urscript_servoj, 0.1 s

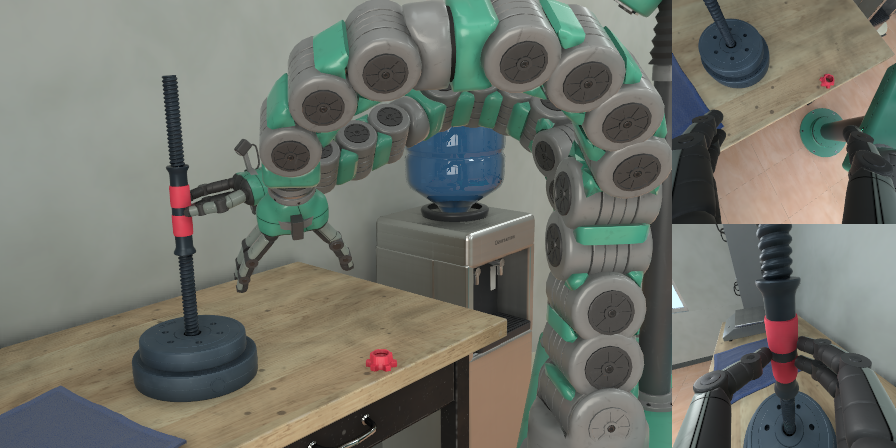R joints -40 3 26 27 -2 -5 39, 688 161 296, 72 67 -20, 68 -73 -1, 24, tips 0 -21 145, 12 20 146, -12 19 145. L joints 22 0 15 23 2 28 9, 443 311 251, 22 -47 -85, -86 -50 6, 126, tips 0 75 145, 12 -74 147, -12 -74 147. Camera 53 1230 553, 32 -92 -23, -95 -32 -4
servoj([-0.6898, 0.0561, 0.4613, 0.4748, -0.0380, -0.0871, 0.6790]) # right
rq_move(207) # right
set_thumb([0.000, -0.021, 0.145]) # right
set_index([0.012, 0.020, 0.146]) # right
set_middle([-0.012, 0.019, 0.145]) # right
servoj([0.3800, -0.0050, 0.2589, 0.4093, 0.0314, 0.4962, 0.1589]) # left
rq_move(0) # left
set_thumb([0.000, 0.075, 0.145]) # left
set_index([0.012, -0.074, 0.147]) # left
set_middle([-0.012, -0.074, 0.147]) # left

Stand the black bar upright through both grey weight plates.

servoj([-0.6869, 0.0567, 0.4677, 0.4784, -0.0466, -0.0915, 0.6734]) # right
rq_move(238) # right
set_thumb([0.000, -0.002, 0.138]) # right
set_index([0.012, 0.004, 0.140]) # right
set_middle([-0.012, 0.007, 0.142]) # right
